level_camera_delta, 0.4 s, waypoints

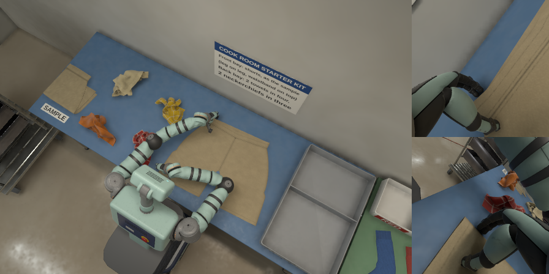R -287 1694 407, 0 100 0, -85 0 52, 54, tips 12 6 105, 18 73 105, 3 73 105. L 7 1694 723, 0 100 0, -66 0 -75, 56, tips 12 -5 105, 18 -74 105, 4 -74 105. Base. Camera 1707, -2 94 34, 100 2 0

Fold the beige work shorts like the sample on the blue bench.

R501501500500500500490t501504500i500494500m500494500 L500501500500500500479t501496500i500506500m500506500 B500500500
